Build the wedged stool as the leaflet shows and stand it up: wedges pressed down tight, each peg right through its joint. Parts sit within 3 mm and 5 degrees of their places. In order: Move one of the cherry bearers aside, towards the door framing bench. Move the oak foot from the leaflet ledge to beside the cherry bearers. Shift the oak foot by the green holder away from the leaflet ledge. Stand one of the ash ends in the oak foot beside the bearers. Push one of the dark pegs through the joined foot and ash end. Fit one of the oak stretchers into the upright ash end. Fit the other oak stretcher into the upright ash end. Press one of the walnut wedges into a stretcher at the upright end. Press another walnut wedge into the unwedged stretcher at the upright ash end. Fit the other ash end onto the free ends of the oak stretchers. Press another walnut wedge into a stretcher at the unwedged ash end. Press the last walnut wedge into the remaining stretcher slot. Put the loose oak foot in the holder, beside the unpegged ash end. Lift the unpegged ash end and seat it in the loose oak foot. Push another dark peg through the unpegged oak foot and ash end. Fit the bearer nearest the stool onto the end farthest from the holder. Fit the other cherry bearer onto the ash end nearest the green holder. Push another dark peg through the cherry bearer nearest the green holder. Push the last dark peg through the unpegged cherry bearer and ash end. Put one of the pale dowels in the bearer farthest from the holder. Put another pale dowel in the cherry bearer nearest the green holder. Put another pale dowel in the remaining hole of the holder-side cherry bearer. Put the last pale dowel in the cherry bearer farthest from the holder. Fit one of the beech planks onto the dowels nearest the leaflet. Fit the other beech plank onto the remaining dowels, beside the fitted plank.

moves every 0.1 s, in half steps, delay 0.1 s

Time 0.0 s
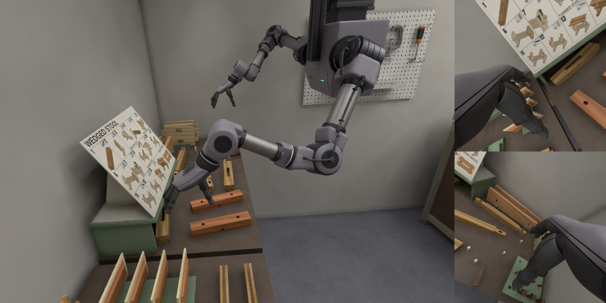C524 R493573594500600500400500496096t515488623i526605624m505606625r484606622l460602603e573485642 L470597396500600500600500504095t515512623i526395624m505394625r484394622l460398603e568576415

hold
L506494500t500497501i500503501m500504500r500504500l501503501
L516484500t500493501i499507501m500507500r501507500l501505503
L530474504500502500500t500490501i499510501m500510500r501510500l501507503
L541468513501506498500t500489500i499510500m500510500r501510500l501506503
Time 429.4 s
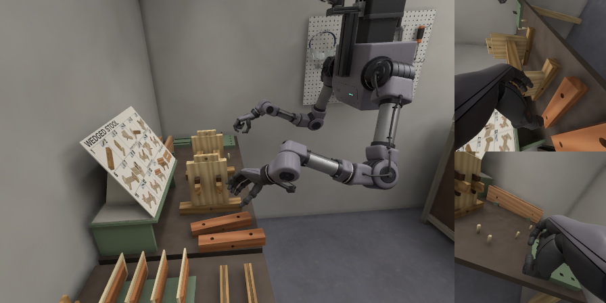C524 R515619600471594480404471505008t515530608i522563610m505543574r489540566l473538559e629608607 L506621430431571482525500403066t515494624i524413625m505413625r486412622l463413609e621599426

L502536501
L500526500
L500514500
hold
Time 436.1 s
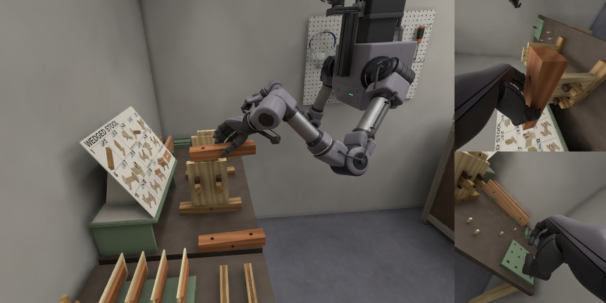C524 R528591604470594514405471494008t515530608i522563610m505543574r489540566l473538559e623608604 L492572442429570498508505400038t515480624i523427625m505427625r487430621l468433609e588582430

L441494555494502500500
L447524544493496499500
L462538530
L480536515497496500500
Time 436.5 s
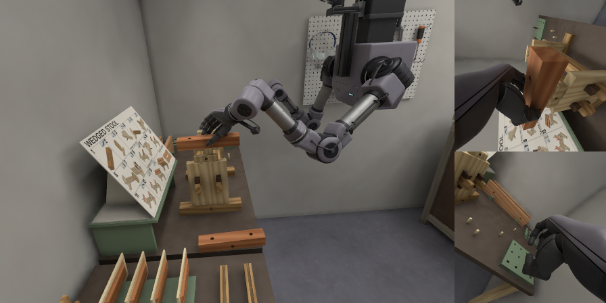C524 R528591604470594514405471494008t515530608i522563610m505543574r489540566l473538559e623608604 L480573453429571496506501400038t515480624i523427625m505427625r487430621l468433609e578580446

L493524502
hold
hold
hold
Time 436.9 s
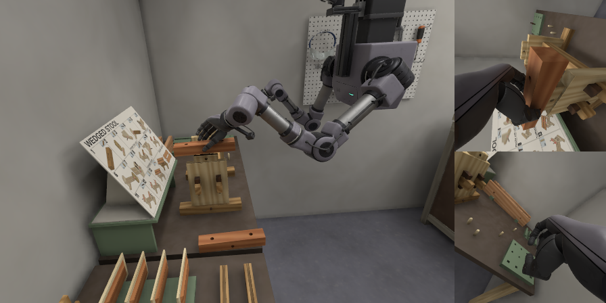C524 R528591604470594514405471494008t515530608i522563610m505543574r489540566l473538559e624608604 L478577454429570495508500400038t515480624i523427625m505427625r487430621l468433609e579581447

L501502498
L501506498
L501508498499500502500
L501508498500500503500
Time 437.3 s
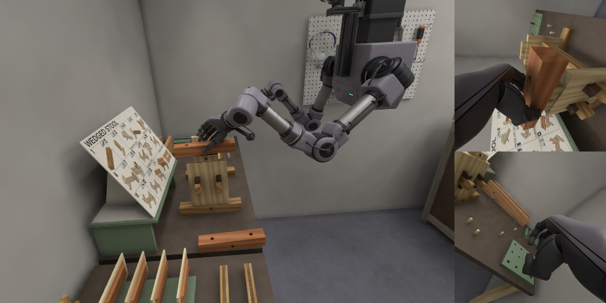C524 R528591604470594514405471494008t515530608i522563610m505543574r489540566l473538559e624608604 L478578453429570494508499400038t515480624i523427625m505427625r487430621l468433609e579582447

L500508500
L500506500
L500504500499500502500
L500502500
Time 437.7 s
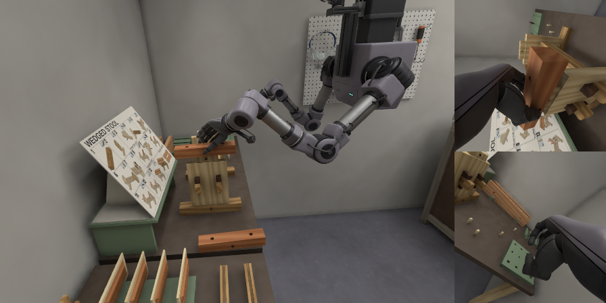C524 R528591604470594514405471494008t515530608i522563610m505543574r489540566l473538559e624608604 L478580453428569494508500400038t515480624i523427625m505427625r487430621l468433609e580583447

L502504501
L500506500
L500508500
L500510500
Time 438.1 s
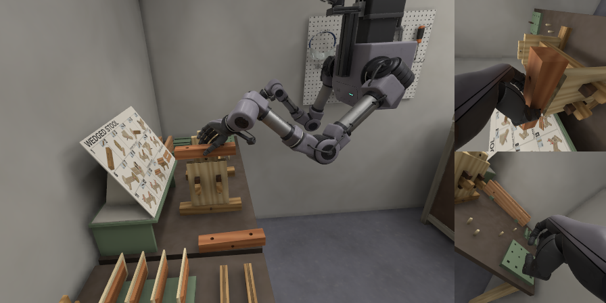C524 R528591604470594514405471494008t515530608i522563610m505543574r489540566l473538559e624608604 L478581453428569494508500400038t515480624i523427625m505427625r487430621l468433609e581583447

L500510500
L500500500
L503498500
hold
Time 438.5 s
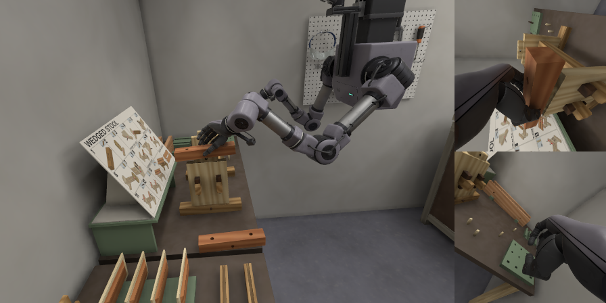C524 R528591604470594514405471494008t515530608i522563610m505543574r489540566l473538559e624608604 L478581454428569494508500400037t514480624i523427625m505427625r487430621l468433609e581583447

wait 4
L501496498
L501494498
L501490498
L501488498
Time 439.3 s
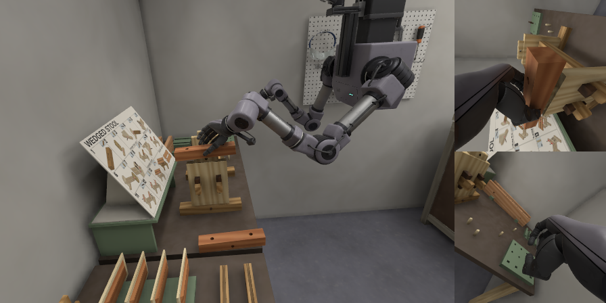C524 R528591604470594514405471494008t515530608i522563610m505543574r489540566l473538559e624608604 L478581453428569494508500400037t514480624i523427625m505427625r487430621l468433609e581583447

L502492501500500503500
L500498503500498506500
L500502503499498507500
L502502501499498507500
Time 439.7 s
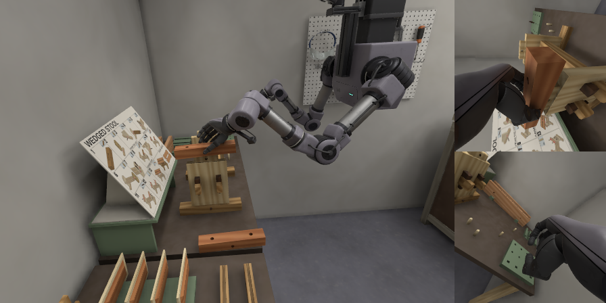C524 R528591604470594514405471494008t515530608i522563610m505543574r489540566l473538559e624608604 L478580453426567493509500400037t515480624i523427625m505427625r487430621l468433609e582584447

hold
hold
L498502499
L500506500
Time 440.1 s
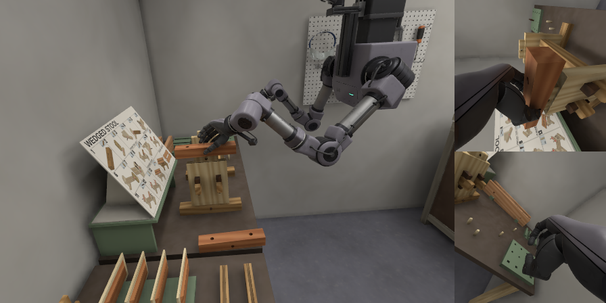C524 R528591604470594514405471494008t515530608i522563610m505543574r489540566l473538559e624608604 L479580454425565493509500400037t515480624i523427625m505427625r487430621l468433609e583585447

L500510500
L499510502
L500510500
L500510500
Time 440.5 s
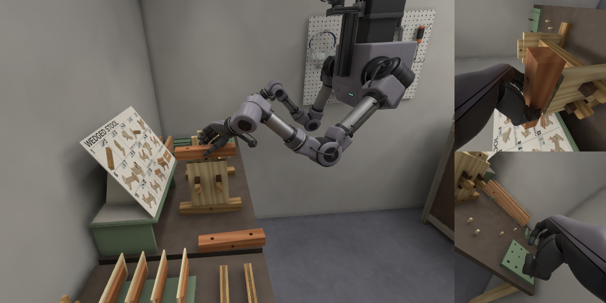C524 R528591604470594514405471494008t515530608i522563610m505543574r489540566l473538559e624608604 L478582454425565493509500400037t515480624i523428625m505427625r487430621l468433609e584586447

L500510500t505468491i499518496m500511497r500503499
L500510500
L500510500
L500510500
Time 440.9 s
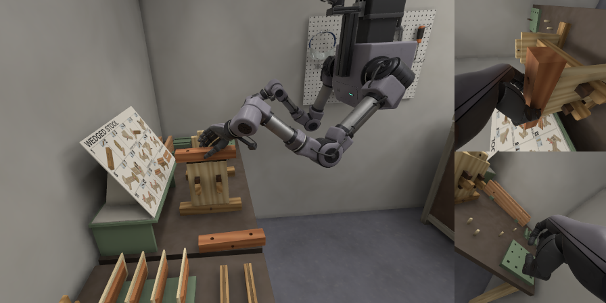C524 R528591604470594514405471494008t515530608i522563610m505543574r489540566l473538559e624608604 L478584454425565493509500400037t516480624i523427626m505427625r487430621l468433609e584587447

L500510500
L500510500
L500510500t503468490i499518495
L500508500
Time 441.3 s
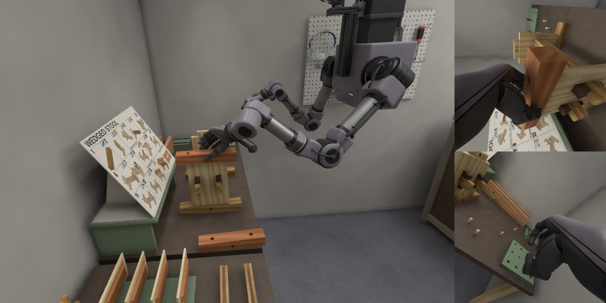C524 R528591604470594514405471494008t515530608i522563610m505543574r489540566l473538559e624608604 L478587454425565493509500400037t516480624i523427626m505427625r487430621l468433609e585588447

L500506500
L500498500
hold
hold
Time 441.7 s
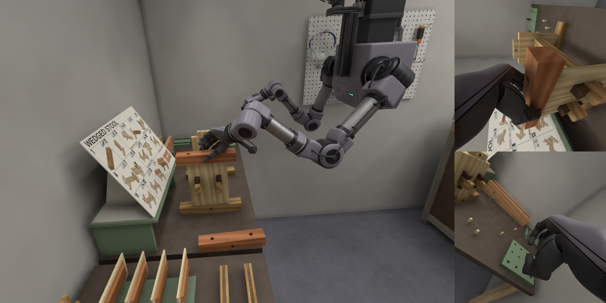C524 R528591604470594514405471494008t515530608i522563610m505543574r489540566l473538559e624608604 L478587454425565493509500400037t515480624i523428625m505427625r487430621l468433609e585588448

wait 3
L500500500t501480495i499511497m500507498r500502500
Lt500497500i500502500m500501500r500501500
Lt500501500i500499500m500499500r500499500l500499500
hold
Lt500500499i500499500m500499500r500498500l500498500
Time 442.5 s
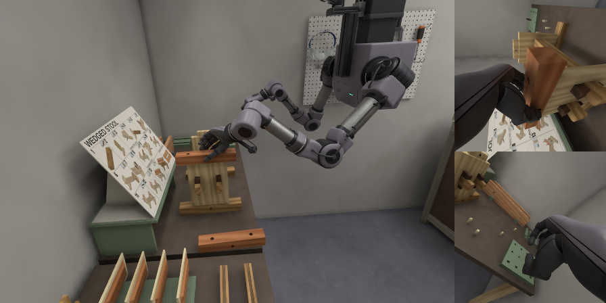C524 R528591604470594514405471494008t515530608i522563610m505543574r489540566l473538559e624608604 L478587454425565493509500400042t515483624i523425626m505425625r487429621l467432609e585588448

Lm500499500r500498500
Lt500503500i500496500m500496500r500496500l499496500
Lt500507500i501493500m500493500r499491500l498490500
Lt500508500i501493500m500493500r499490500l497488500
Lt500504500m500496500l498491500
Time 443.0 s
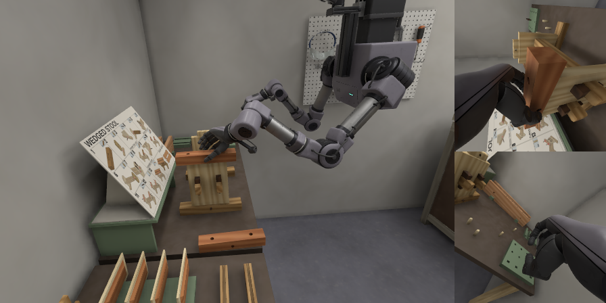C524 R528591604470594514405471494008t515530608i522563610m505543574r489540566l473538559e624608604 L478587454425565493509500400054t515488624i524419626m505418626r486421621l465422610e585588448

Lm500499500
hold
Lt500499500
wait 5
L502500501
hold
hold
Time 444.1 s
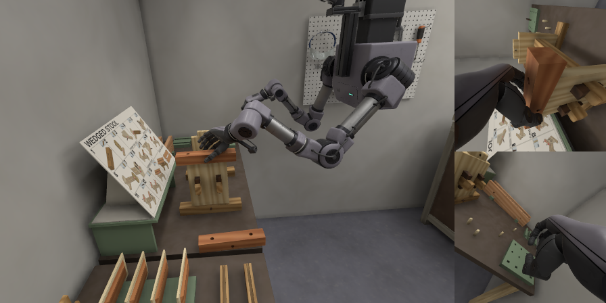C524 R528591604470594514405471494008t515530608i522563610m505543574r489540566l473538559e624608604 L479587454425565493509500400056t515489624i524418626m505417626r486418621l465418610e585588448

hold
L504496501t500503500i500497500m500498500r500497500l499497500
L513488500t500505500i500495500m500495500r500495500l499495500
L526478501m500496500
L536470504
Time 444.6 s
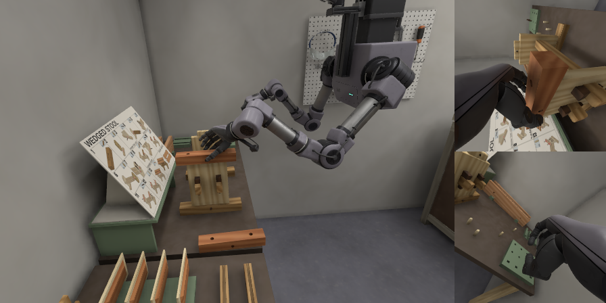C524 R528591604470594514405471494008t515530608i522563610m505543574r489540566l473538559e624608604 L482584454425565493509500400064t515493624i524413626m505413626r486413621l463413609e587589447

L543462505
L547458503
L547460503
L541466503
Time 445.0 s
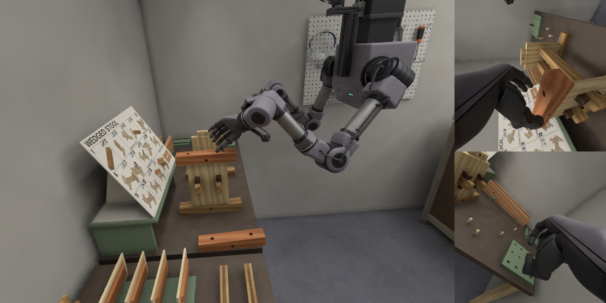C524 R528591604470594514405471494008t515530608i522563610m505543574r489540566l473538559e624608604 L492575455424565493509500400065t515494624i524413626m505413625r486413621l463413610e590591443

L530474502
L518484500
L507492501
hold
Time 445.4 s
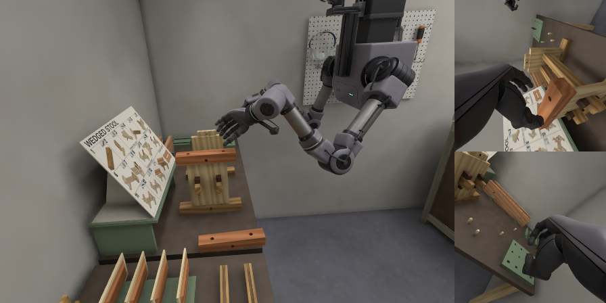C524 R528591604470594514405471494008t515530608i522563610m505543574r489540566l473538559e624608604 L496571455425565493509500400065t515494624i524413626m505413625r486413621l463413610e592591441

hold
L500500500
B500500499
B500502489
B500506472
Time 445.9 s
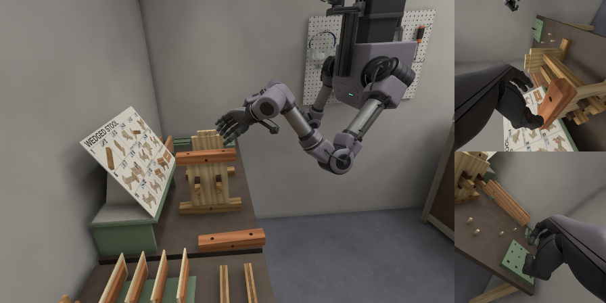C524 R529591605470594514405471495008t515530608i522563610m505543574r489540566l473538559e624608604 L496571457425565494508500400065t515494624i524413626m505413625r486413621l463413610e591591441

B500510455
B500511445
B500511444
B500510450
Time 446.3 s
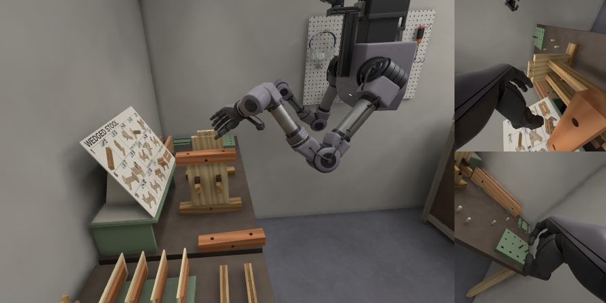C524 R543591619473594518405471509008t515530608i522563610m505543574r489540566l473538559e637608603 L487571477425565505493500400065t515494624i524413626m505413625r486413621l463413610e579591447

B500507465
B500503485
hold
hold
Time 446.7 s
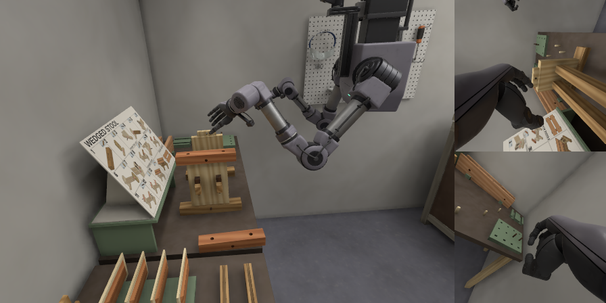C524 R549591624474594520406471516008t515530608i522563610m505543574r489540566l473538559e643608602 L485571486425565510486500401065t515494624i524413626m505413625r486413621l463413610e574591450

hold
hold
L497502487498500496500
L493504471496500492500
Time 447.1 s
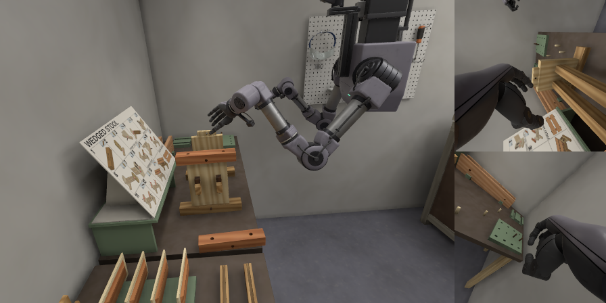C524 R549591624474594520406471515008t515530608i522563610m505543574r489540566l473538559e642608602 L485572485426566510487499401065t515494624i524413626m505413625r486413621l463413610e574590449

L488506446493500486500
L486508423490500481500
L486502408490498478500
L490498403492496478500
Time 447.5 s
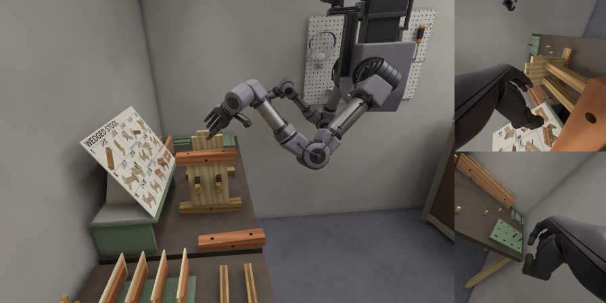C524 R549591624474594520406471515008t515530608i522563610m505543574r489540566l473538559e642608602 L482573469435576505487495401065t515494624i524413626m505413625r486413621l463413610e570583437

L495492400494496479500
L501486399495496481500
L507482401498494480500
L510480404500494482500
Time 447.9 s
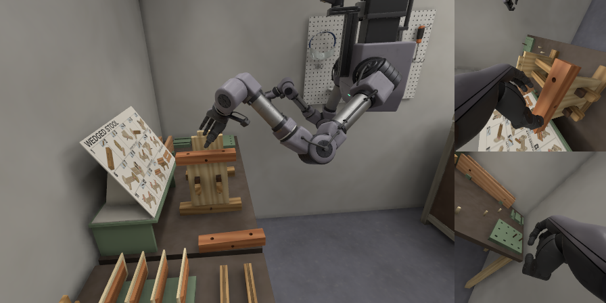C524 R549591624474594520406471515008t515530608i522563610m505543574r489540566l473538559e642608602 L483571446448585500489494401065t515494624i524413626m505413625r486413621l463413610e568571424

L514490412500494484500
L515506423502492486500
L512540442503492487500
L508568457505494488500
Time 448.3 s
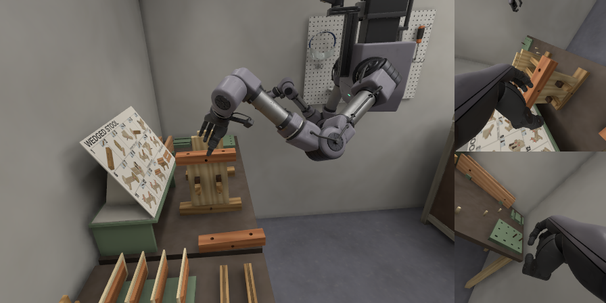C524 R549591623474594520406471515008t515530608i522563610m505543574r489540566l473538559e642608602 L486573430457590499494496400065t515494624i524413626m505413625r486413621l463413610e571565415

L510588466506496490500
L513596469505494491500
L516596469504494493500
L519592469501492493500
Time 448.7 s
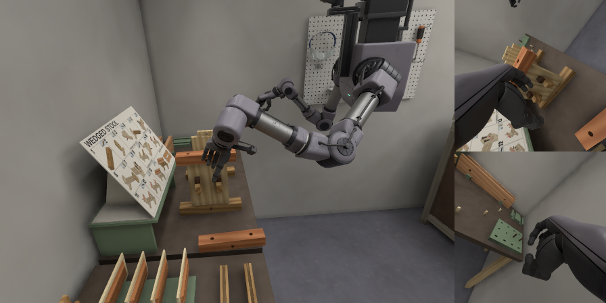C524 R549591624474594520406471515008t515530608i522563610m505543574r489540566l473538559e642608602 L488593423464593502497501400065t515494624i524413626m505413625r486413621l463413610e577570411

L522594464501492493500
L528590463501492493500
L531588463501492493500
L533586460501492493500
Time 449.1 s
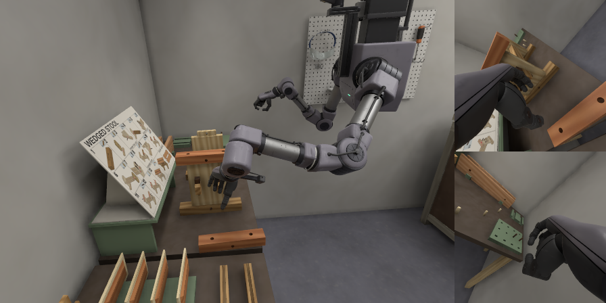C524 R549591624474594520406471515008t515530608i522563610m505543574r489540566l473538559e642608602 L494614414470595500504502400065t515494624i524413626m505413625r486413621l463413610e584574408

L535580459498490493500
L535572461497492495500
L529554472498494496500
L517532483
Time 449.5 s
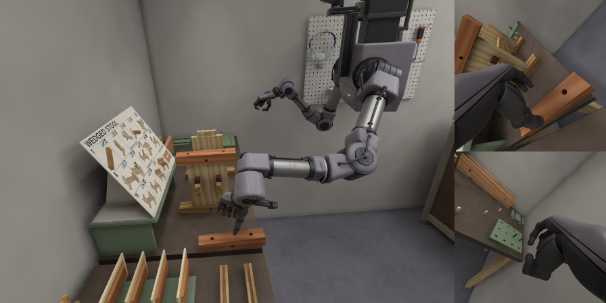C524 R549591624474594520406471515008t515530608i522563610m505543574r489540566l473538559e642608602 L502629406474597498510500400065t515494624i524413626m505413625r486413621l463413610e590576406

L508514491498498499500
hold
hold
hold
L496508502
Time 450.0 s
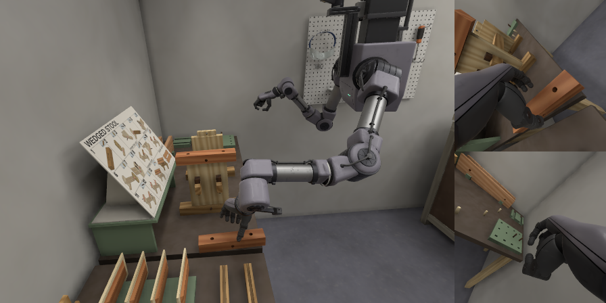C524 R549591624474594520406471515008t515530608i522563610m505543574r489540566l473538559e642608602 L503631405474597497511500401065t515494624i524413626m505413625r486413621l463413610e591577406

L492516504
L489530504
L487542503
L489540501
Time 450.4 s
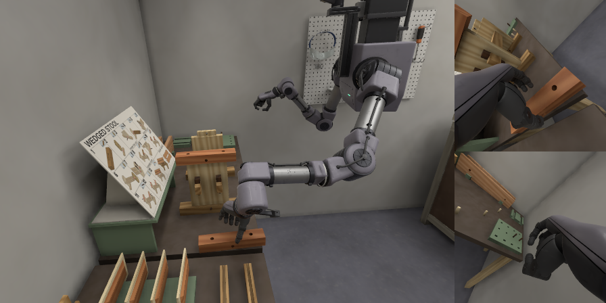C524 R549591624474594520406471515008t515530608i522563610m505543574r489540566l473538559e642608602 L501636406475597497511500401065t515494624i524413626m505413625r486413621l463413610e586578410

L492532501
L493522499
L496514499
L497506500
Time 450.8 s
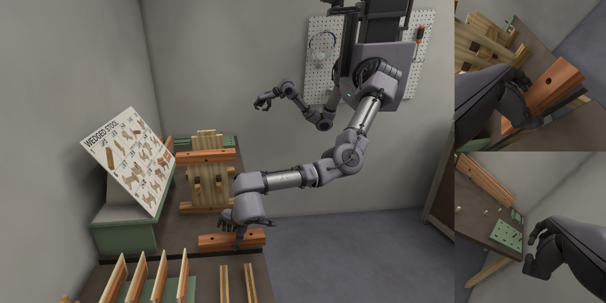C524 R549591624474594520406471515008t515530608i522563610m505543574r489540566l473538559e642608602 L499643406474597497511500401065t515494624i524413626m505413625r486413621l463413610e582578414

hold
hold
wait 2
Lt500495500i500502500m500504500r500504500l501503500
Lt500493500i500504500m500505500r501506500l501504500
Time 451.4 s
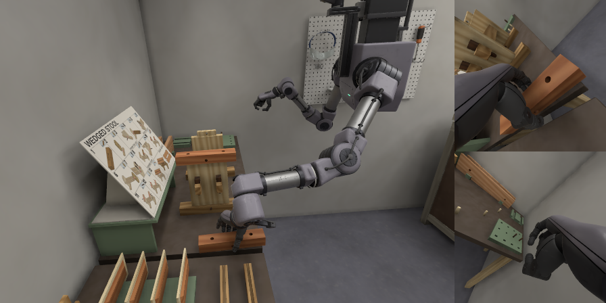C524 R549591624474594520406471515008t515530608i522563610m505543574r489540566l473538559e642608602 L499643406474597497511500401064t515493624i524413626m505414626r486414621l464414610e582579415

Lm500505500l501504500
Lt500495500i500504500m500505500r500505500l501503500
Lt500496500i500504500m500505500r500505500l501504500
Lt500496500i500505500m500505500r500505500
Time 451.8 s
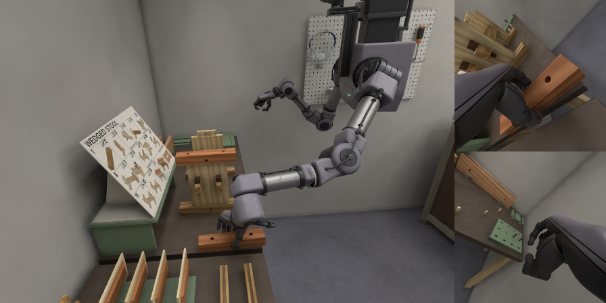C524 R549591624474594520406471515008t515530608i522563610m505543574r489540566l473538559e642608602 L499643406474597497511500401050t515485624i524418626m505421626r486421621l465419610e582579415

Lt500496500i500505500m500505500r500505500l501503500
Li500505500m500505500r500504500l501503500
Lt500497500i499506500m500505500r500504500l501503500
Lt500501501i499506500m500501500r500499500l501503500
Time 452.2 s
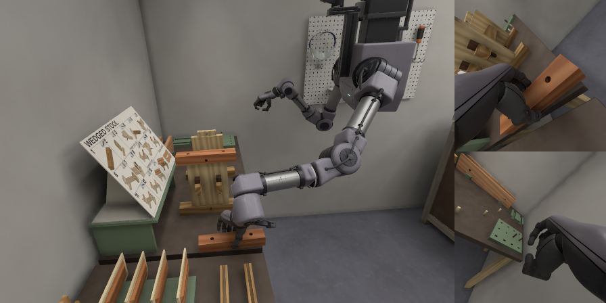C524 R549591624474594520406471515008t515530608i522563610m505543574r489540566l473538559e642608602 L499643406474597497511500401042t515483624i523425626m505426626r487426621l466423610e582579415

Lt500501500i499506499r500499500l501503500
Lt500494499i500503499m500503499r500501500l501505500
Lt501479496i499508498m500506498l501507500
Lt503468492i499514497m500509498r500503500
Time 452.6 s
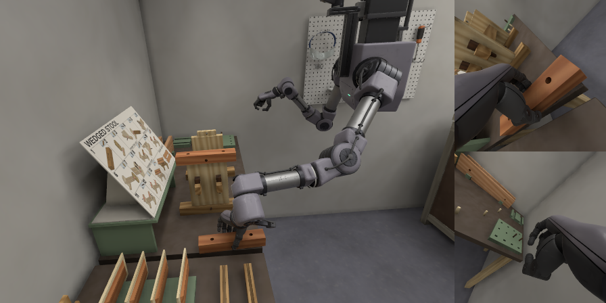C524 R549591624474594520406471515008t515530608i522563610m505543574r489540566l473538559e642608602 L499643406474597497511500401039t515482624i523427625m505427625r487426621l467429610e582579415

L500500500t503467490i499516496m500510497r500504499
Lt503467490i499518496m500511497
Lm500512496r500505499l500502500
hold
Lt504468490m500512497
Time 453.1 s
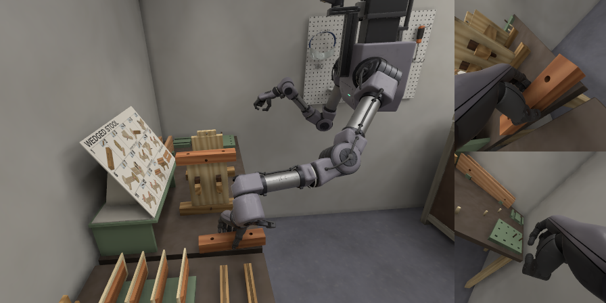C524 R549591624474594520406471515008t515530608i522563610m505543574r489540566l473538559e642608602 L499643406474597497510500401037t515480624i523427626m505427625r487427621l468433610e582579415

L500496500
L500488500
L500472500
L498454499
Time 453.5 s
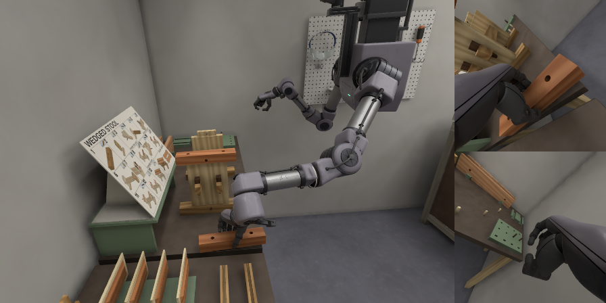C524 R549591624474594520406471515008t515530608i522563610m505543574r489540566l473538559e642608602 L499640406475597497511500401037t515480624i523427626m505427626r487427621l468433610e583578413

L496436502502502501500
L492424506
L486416514504500501500
L480406520507500501500
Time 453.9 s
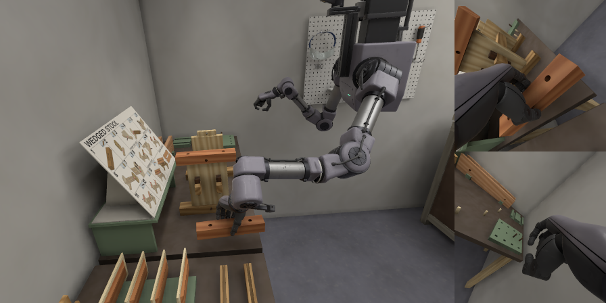C524 R549591624474594520406471515008t515530608i522563610m505543574r489540566l473538559e642608602 L498624407474596498510501401037t515480624i523427626m505427626r487427621l468433610e586575408

L481400526506500500500
L484398526506500500500
L489398525
L495396525503502500500
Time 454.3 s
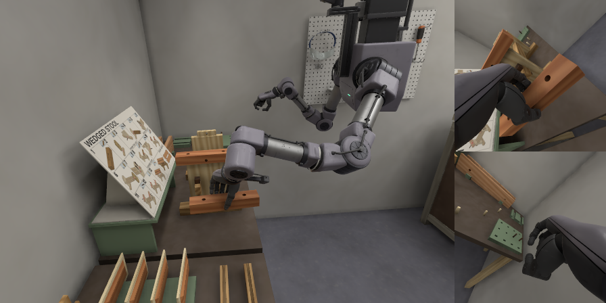C524 R549591624474594520406471515008t515530608i522563610m505543574r489540566l473538559e642608602 L494602413474596502510504401037t515480624i523427626m505427626r487427621l468433610e583569406

L502398525
L508398522501500498500
L513398522500500497500
L518396523497500497500
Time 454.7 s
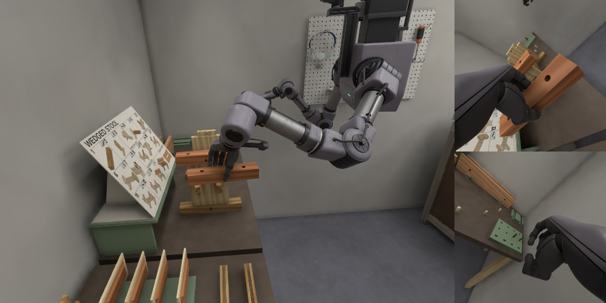C524 R549591624474594520406471515008t515530608i522563610m505543574r489540566l473538559e642608602 L496579418475597502509504401037t516480624i523427626m505427626r487427621l468433610e581563403

L514412527
L500434534501498498500
L479458550504496498500
L456486565506496500500
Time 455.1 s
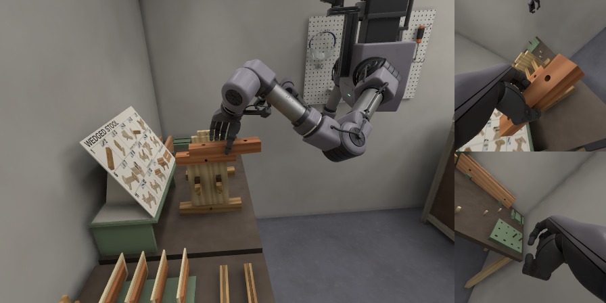C524 R549591624474594520406471515008t515530608i522563610m505543574r489540566l473538559e642608602 L496564426476597502511504401037t516480624i523427626m505427626r487427621l468433610e575560407

L443500577507496501500
L442502585507498501500
L445498590
L453494594503500500500
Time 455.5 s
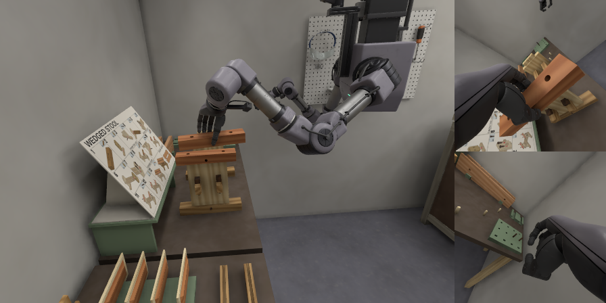C524 R549591624474594520406471515008t515530608i522563610m505543574r489540566l473538559e642608601 L484564444476597506513509401037t516480624i523427626m505427626r487427621l468433610e562563426

L459490599503500500500
L465486598501502498500t502468490i499519495m500512496
L472482599
L476478603500504500500
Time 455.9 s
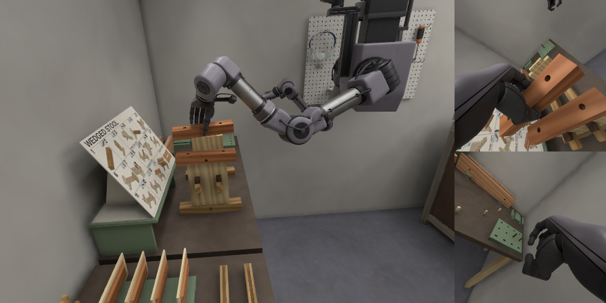C524 R549591624474594520406471515008t515530608i522563610m505543574r489540566l473538559e642608601 L476562466477597507512510401037t515480624i523427626m505427626r487427621l468433610e553560446

L484474604497504500500
L489470603496504499500
L493470601496506499500
L499470598494506500500
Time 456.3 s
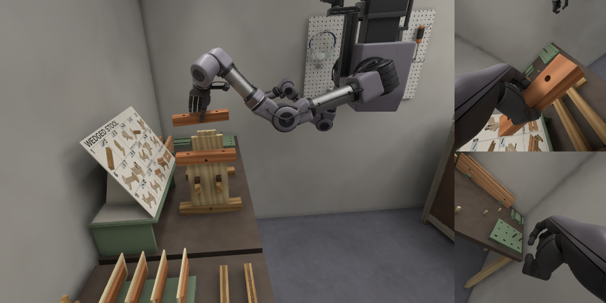C524 R549591624474594520406471515008t515530608i522563610m505543574r489540566l473538559e642608601 L473556489479598506508508401037t515480624i523427626m505427626r487427621l468433610e549555465

L502484598493504502500
L502508591496502502500
L502534588497502503500
L500558578496500505500
